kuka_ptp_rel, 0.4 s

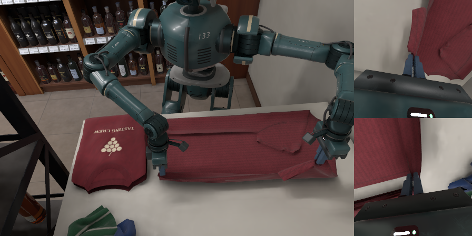R joints 96 10 -109 78 -87 68 -41, 528 -5 863, 15 4 -99, 94 32 15, 5. L joints 104 81 -99 92 -89 93 -61, 422 496 952, 3 1 -100, -95 -31 -3, 5. Torso joints 347. Base. Camera 982 224 1678, -64 -22 -73, -26 96 -6

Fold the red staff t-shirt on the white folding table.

R: PTP_REL {A1 1.93, A2 3.18, A3 -0.95, A4 8.26, A5 -4.14, A6 -2.40, A7 6.19}
R: GRIP(6.5)
L: PTP_REL {A1 2.04, A2 7.44, A3 3.00, A4 11.58, A5 -0.63, A6 3.99, A7 4.19}
L: GRIP(5.7)
